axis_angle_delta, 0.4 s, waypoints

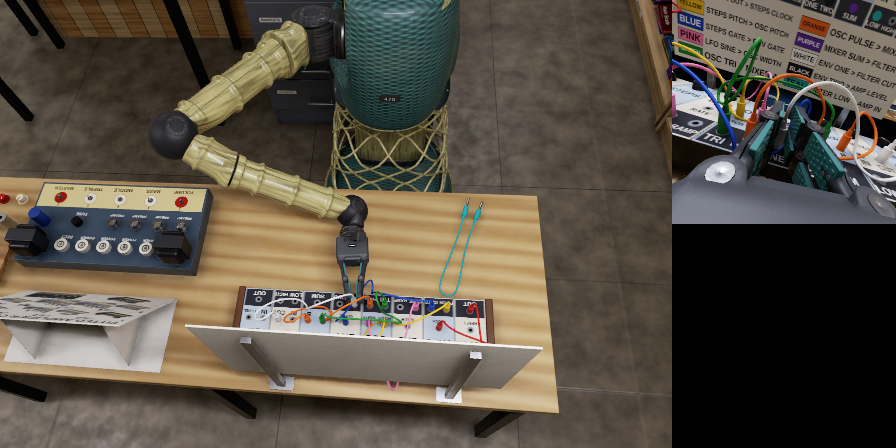R 788 -65 929, 100 9 -1, 9 -100 0, 12. Base. Camera 1233 19 2160, -46 -10 -88, -8 99 -7

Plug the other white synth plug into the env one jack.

position: 0.0 0.0 -1.4; rotation: -0.17 0.99 0.01 0.8; gripper: 0.0
base: 0.0 0.0 0.0
